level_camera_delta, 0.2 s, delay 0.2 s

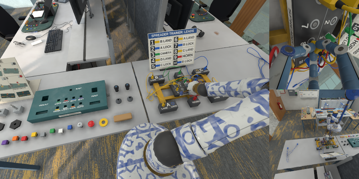R 395 709 526, 12 77 63, 14 -64 75, 5, tips 0 -5 143, 11 5 146, -12 5 145. Base. Camera 1585, 0 81 58, 100 0 0

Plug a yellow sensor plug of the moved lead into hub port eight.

R500505500500500500495t500510494i480490487m520491488
